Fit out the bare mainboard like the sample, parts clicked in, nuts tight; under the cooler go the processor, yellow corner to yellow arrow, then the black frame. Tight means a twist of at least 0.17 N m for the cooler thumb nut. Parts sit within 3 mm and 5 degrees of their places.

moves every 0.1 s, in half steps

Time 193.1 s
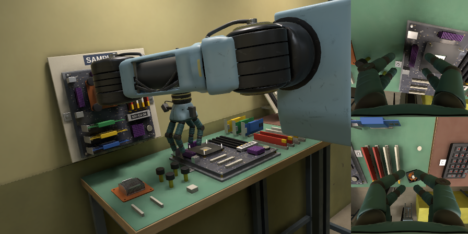C512 R603554505500600500582500557016t519484631i519516631m481516631r481483631e675502479 L501568462500600500569500572060t519539631i519463631m481463631r481538631e470508393

L475490451501402498500e479492454
L471492446500390500500m500498500
L468492444500382500500
L464494443500380500500
L460496446500378500500
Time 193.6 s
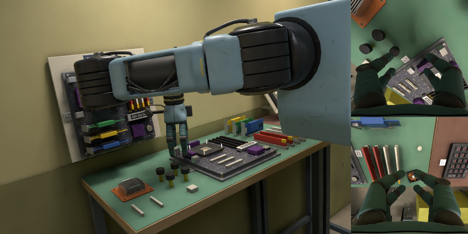C512 R603554505500600500582500557016t519484631i519516631m481516631r481483631e675502479 L495566452500600501500499600063t519540631i519461631m481460631r481540631e466507382

L457498446498380499500
L452500447498380499500
L447502446498380499500
L442504447500378500500
L439504448500378500500e493494437
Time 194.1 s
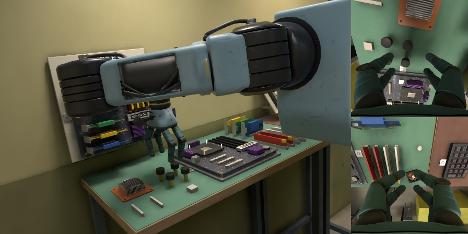C512 R603554505500600500582500557016t519484631i519516631m481516631r481483631e675502479 L485567442500600501427499568063t519540631i519461631m481460631r481540631e463508369

L435506450500378500500
L429506451500380500500
L426508452500380500500
L425512453498382499500
L427518454500386500500
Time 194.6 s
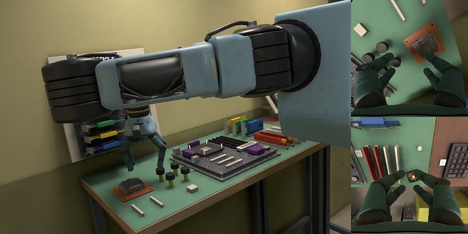C512 R603554505500600500582500557016t519484631i519516631m481516631r481483631e674503479 L471569433500600500400500492063t519540631i519461631m481460631r481540631e463507357

L434524462500400500500
L445526467500418500500
L460524477500442500500
L474518485500464500500
hold
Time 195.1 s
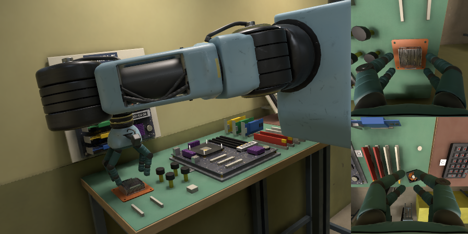C512 R603554505500600500582500557016t519484631i519516631m481516631r481483631e674503479 L461573428500600500415500448063t519540631i519461631m481460631r481540631e463509351

L496504495500492500500
hold
hold
L501500498
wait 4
L503498499
hold
hold
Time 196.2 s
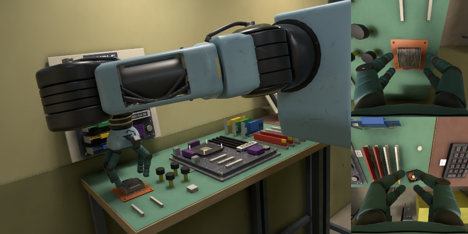C512 R603554505500600500582500557016t519484631i519516631m481516631r481483631e674503479 L461574427500600500416500446063t519540631i519461631m481460631r481540631e463509351

hold
L501502498
L503506499
L503516499
L504522498
L502528497
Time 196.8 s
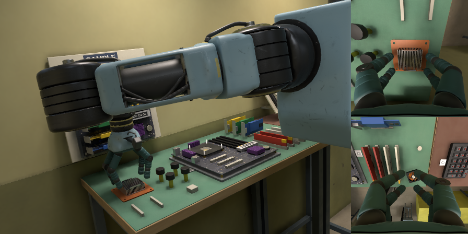C512 R603554505500600500582500557016t519484631i519516631m481516631r481483631e674503479 L462576428500600500416500446063t519540631i519461631m481460631r481540631e463509352

L501528498e500502507
L501522498e500500507
L501514498
hold
hold
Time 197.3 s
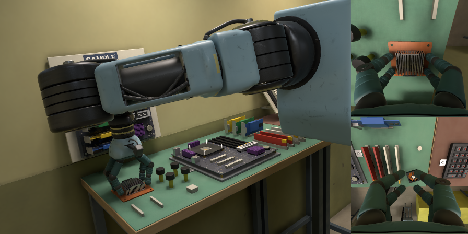C512 R603554505500600500582500557016t519484631i519516631m481516631r481483631e674502479 L462580427500600500416500446063t519540631i519461631m481460631r481540631e463510352

L501500498
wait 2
Lt500495500i500505500m500505500r500495500
hold
Lt500495500i500505500m500505500r500495500
Lt500495500i500505500m500505500r500495500
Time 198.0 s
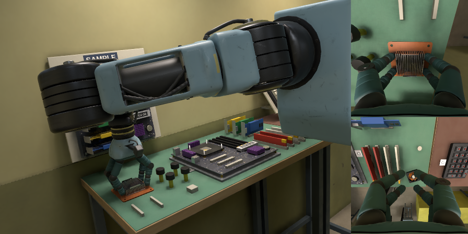C512 R603554505500600500582500557016t519484631i519516631m481516631r481483631e675502479 L462580427500600500416500446055t519535631i519465631m481464631r481536631e463510352

Lt500500501i500505500m500505500r500495500
Li500505500m500505500r500499500
Lt500496499i500505499m500505499r500495499
Lt500487497i500518496m500518496r500481496
Lt500479495i500529491m500530491r500469491
Lt500477494i500533489m500534488r500465489
L501496498r500467489
L503490499i500533488
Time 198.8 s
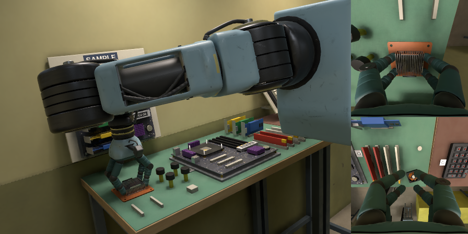C512 R603554505500600500582500557016t519484631i519516631m481516631r481483631e675502479 L462580427500600500416501446048t519532630i519468631m481468631r481532631e463510352

L504478501499502502500
L509464504499508502500
L520450509500522500500
L535440517500538500500
L551438528502560501500
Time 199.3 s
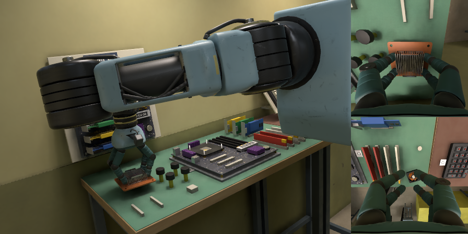C512 R602554505500600500582500557016t519484631i519516631m481516631r481483631e675502479 L465572429500600500410500457048t519532630i519468631m481468631r481532631e463508353

L569446538500578500500
L580458546500594500500
L588472551500606500500e497490568
L592482554500612500500e501496576
L591486555500616500500e503496577
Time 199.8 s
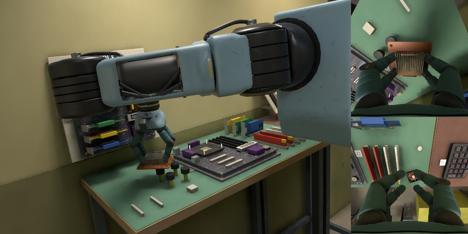C512 R603554505500600500582500557016t519484631i519516631m481516631r481483631e674502479 L481566439500600500402500522048t519532630i519468631m481468631r481532631e462507363

L588488556500616500500e508498581
L585490556500616500500e513498587
L579490557500616500500e517500585
L577490558500616500500e519496581
L571490559500616500500
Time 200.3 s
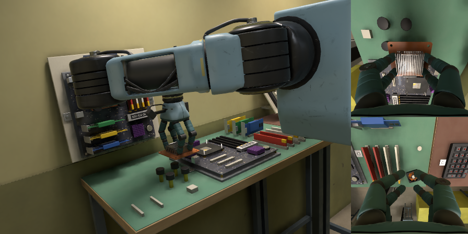C512 R603554505500600500582500557016t519484631i519516631m481516631r481483631e675502479 L497564451500600500448500585048t519532630i519468631m481468631r481532631e465507379

L568492559501616498500
L563492560503616499500
L559496563503616499500
L554498562502616501500
L552500562502614501500
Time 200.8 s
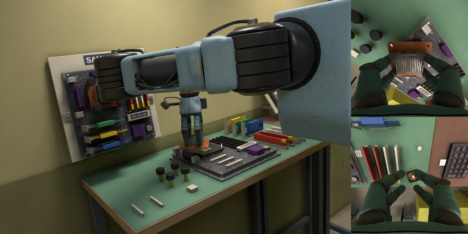C512 R603554505500600500582500557016t519484631i519516631m481516631r481483631e675502479 L509564463500600500525500597048t519532630i519468631m481468631r481532631e471506395

L547504559500610500500
L542508556501604498500
L533510547501588498500
L527512535503570499500
L517512524503548499500
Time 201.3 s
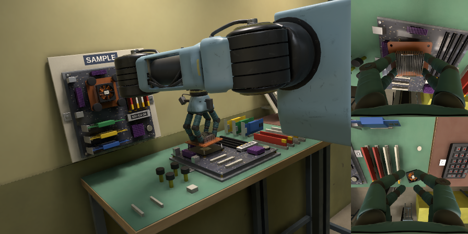C512 R603554505500600500582500557016t519484631i519516631m481516631r481483631e675502479 L517566473500600500577500564048t519532630i519468631m481468631r481532631e479507406

L509512511502528501500
L504508505
hold
hold
hold
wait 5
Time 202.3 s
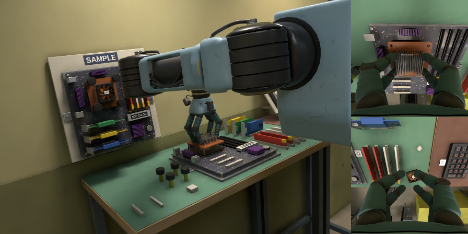C512 R603554505500600500582500557016t519484631i519516631m481516631r481483631e675502479 L517568475499600500582500557048t519532630i519468631m481468631r481532631e481508408

hold
L499496494
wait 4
L499498497
L498500496501502498500
L498504496
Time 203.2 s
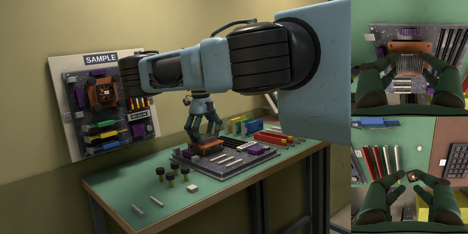C512 R603554505500600500582500557016t519484631i519516631m481516631r481483631e675502479 L517568475500600500582500557048t519532630i519468631m481468631r481532631e480508407

L499508494
L501512496t500479495
L501514496
L499518497
L499518497
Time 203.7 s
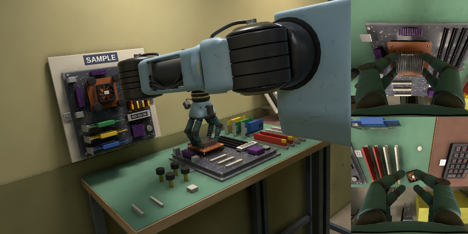C512 R603554505500600500582500557016t519484631i519516631m481516631r481483631e675502479 L517571474500600500583500556048t519532630i519468631m481468631r481532631e480510407

L499516497
L499512497
hold
hold
hold
hold
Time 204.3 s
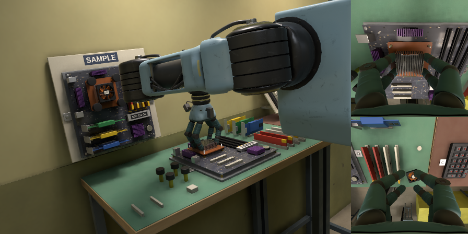C512 R603554505500600500582500557016t519484631i519516631m481516631r481483631e675502479 L517573474500600500583500556049t519533630i519468631m481468631r481533631e481511407

L499504497t500489498i500518496m500518496r500483496
Lt500500501i500500501m500499500r500499500
Lt500502500i500498500m500498500r500502500
Lt500504500i500496500m500496500r500504500
Lt500504500i500496500m500497500r500504500
Lt500503500m500497500
Lt500501500i500498500m500497500
hold
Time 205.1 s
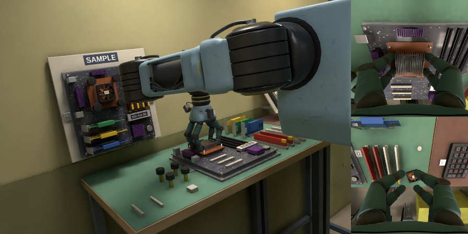C512 R603554505500600500582500557016t519484631i519516631m481516631r481483631e675502479 L517574474500600500583500556058t519538631i519463631m481463631r481537631e481511407

L499492497
L499478497i500499500
L499466497
L499460497
L499466497t500501500
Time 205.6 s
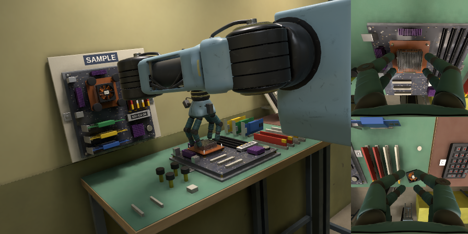C512 R603554505500600500582500557016t519484631i519516631m481516631r481483631e675502479 L517569474500600501583500556059t519537631i519462631m481462631r481538631e480509407

L499476497
L499488497
hold
hold
L498496492500496500500t500494500i500506500m500506500r500494500
L495492482500490500500t500488500i500512500m500512500r500488500
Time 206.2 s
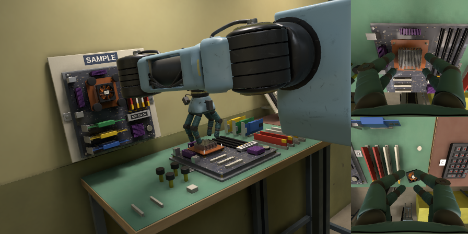C512 R603554505500600500582500557016t519484631i519516631m481516631r481483631e675502479 L517567474500600500582500557055t519535631i519465631m481465631r481535631e480508407

L489488463500476500500t500491500i500508500m500508500r500492500
L481486443500460500500t500494500i500509499m500509499r500491499
L472486417500440500500t500496500i500504500m500504500r500496500
L463488395498424499500t500494499i500510498m500510498r500490498
L458496378498412499500t500486496i500521494m500521494r500479494
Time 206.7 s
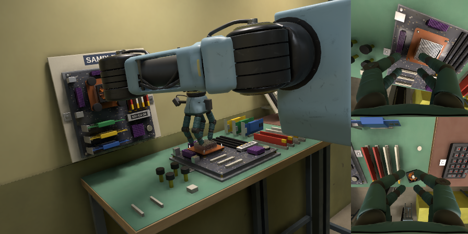C512 R603554505500600500582500557016t519484631i519516631m481516631r481483631e675502479 L512564461500600501558499581031t519524630i519477630m481477630r481523630e473507397

L456504370498406499500t500496499i500506499m500506499r500494499e446496385
L458514371498408499500t500504502i500494502m500494502r500506502
L461520381498414499500
L469524401498428499500t500505501
L476524422498444499500
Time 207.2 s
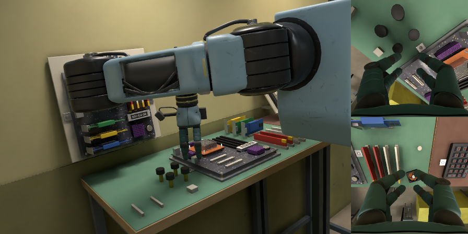C512 R603554505500600500582500557016t519484631i519516631m481516631r481483631e675502479 L505567438500600502505498600034t519525631i519476631m481476631r481524631e464507375

L484518450497464501500
L490512472497480501500i500499500
hold
hold
hold
hold
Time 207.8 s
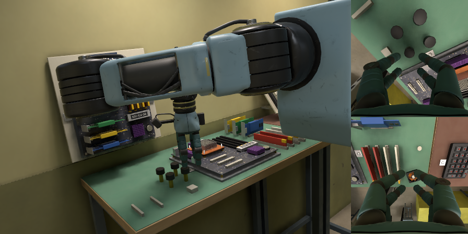C512 R603554505500600500582500557016t519484631i519516631m481516631r481483631e674502479 L503569434500600500492500600035t519525631i519475631m481475631r481525631e463508368

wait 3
L501502498
L502506497
L502514497
L502522497
L501526498
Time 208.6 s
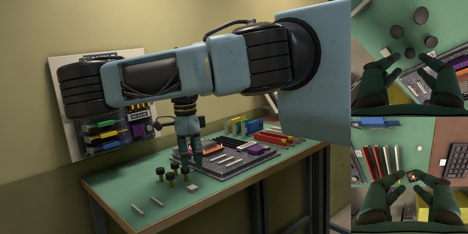C512 R603554505500600500582500557016t519484631i519516631m481516631r481483631e674502479 L503572434500600500492500600035t519526631i519475631m481475631r481525631e463509369

L501526498
L501520498
hold
L501506498
hold
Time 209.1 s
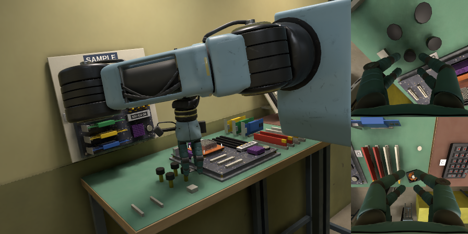C512 R603554505500600500582500557016t519484631i519516631m481516631r481483631e674502479 L503575434500600500492500600035t519526631i519475631m481475631r481525631e463510369

hold
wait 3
Lt500489500i500511500m500510500r500489500
Lt500497500i500506499m500506499r500494499
Lt500497500i500504500m500504500r500496500
Lt500498500i500502500m500505500r500495500
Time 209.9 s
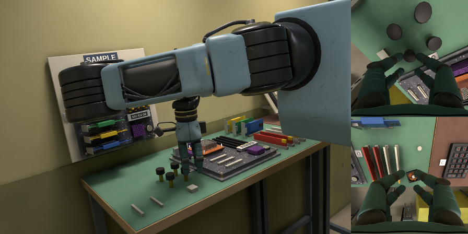C512 R603554505500600500582500557016t519484631i519516631m481516631r481483631e674502479 L503575434500600500492500600024t519521631i519480631m481481631r481519631e463511369

Lt500493498i500509497m500509497r500491497
Lt500488496i500518493m500517493r500483493
Lt500486495i500523490m500520491r500480491
Lm500515493r500485493
L499496497t500486495i500523491
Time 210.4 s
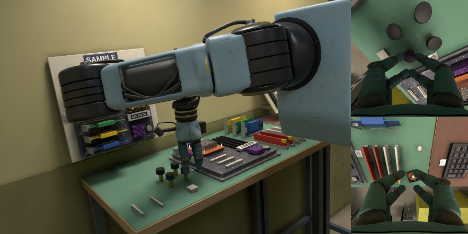C512 R603554505500600500582500557016t519484631i519516631m481516631r481483631e674502479 L503575434500600500492500600019t519518630i519483630m481494626r481506626e463511369

L499492497
L499482497
L501472498
L502462501500494500500
L502454504498486499500
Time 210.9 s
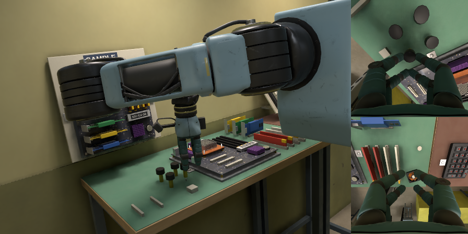C512 R603554505500600500582500557016t519484631i519516631m481516631r481483631e674502479 L503571434500600500492500600019t519518630i519483631m481494626r481506626e463509369

L505454513500470500500
L507458522500452500500
L511466534500430500500e506486541
L512472542500412500500e509486550
L514476551500400500500
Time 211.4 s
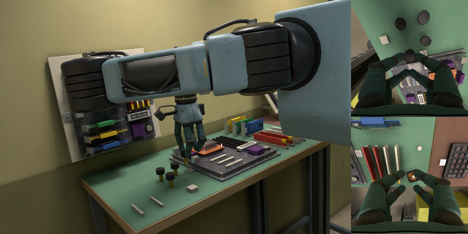C512 R603554505500600500582500557016t519484631i519516631m481516631r481483631e674502479 L505564439500600500459500591019t519518630i519483631m481494626r481506626e464507374

L517480553500392500500
L516482555500388500500
L516486555500386500500
L516488555501386498500
L516492555503386499500
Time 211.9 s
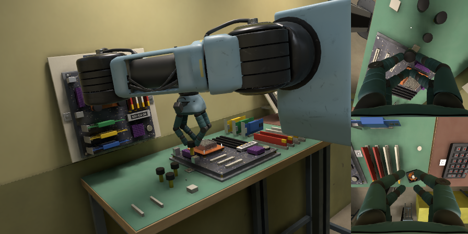C512 R603554505500600500582500557016t519484631i519516631m481516631r481483631e675502479 L508560450500600499408500538019t519518630i519483631m481494626r481506626e467506385

L516494555502386501500
L516498555502388501500e526496554
L515500552500392500500
L514504546501402498500
L511510537501416498500
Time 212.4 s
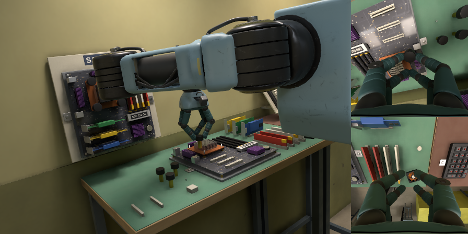C512 R603554505500600500582500557016t519484631i519516631m481516631r481483631e675501479 L511560461500600499406500465019t519518630i519483631m481494626r481506626e471506395

L510512528502436501500
L505512518502458501500
L503510509502476501500
L502508501
hold
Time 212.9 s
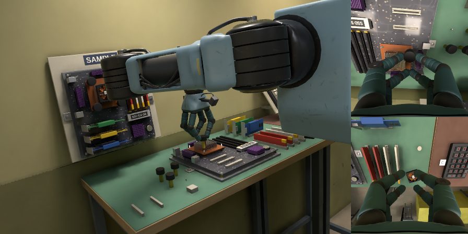C512 R603554505500600500582500557016t519484631i519516631m481516631r481483631e675501479 L512563465500600500421500438019t519518630i519483631m481494626r481506626e474507399

hold
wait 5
L498500499
L498502499i500523489
L498506499
L498510499500498500500
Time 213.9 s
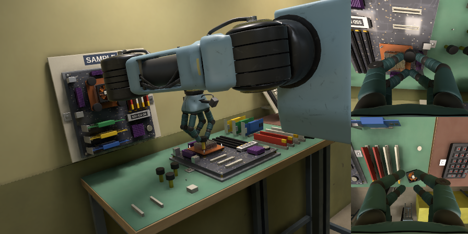C512 R603554505500600500582500557016t519484631i519516631m481516631r481483631e675501479 L512563465500600500422500438019t519518630i519483631m481494626r481506626e474507399

L498514499
L498516499
L499516497
L499514497
hold
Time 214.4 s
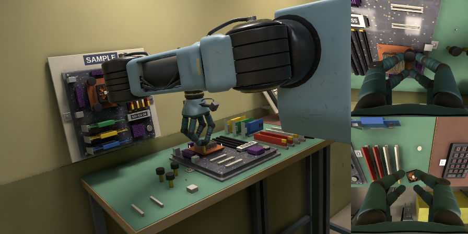C512 R603554505500600500582500557016t519484631i519516631m481516631r481483631e675501479 L512567465500600500422500437019t519518630i519483631m481494626r481506626e474509399

L499504497
hold
hold
L506502502500550500500t500478490i500534481m500520488r500480488
L515502506500600500500t500469483i500543468m500531477r500470477
L523502506500642500500i500544467m500531476r500469476
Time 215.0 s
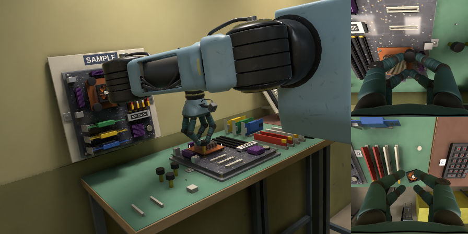C512 R603554505500600500582500557016t519484631i519516631m481516631r481483631e675501479 L513567466500600500412500453018t519517630i519484631m481495626r481505626e474509400

L526502501502658501500
L528500495502664501500i500543468r500470477
L527500489502666501500
L523500484500666500500m500529477
L519500479500664500500
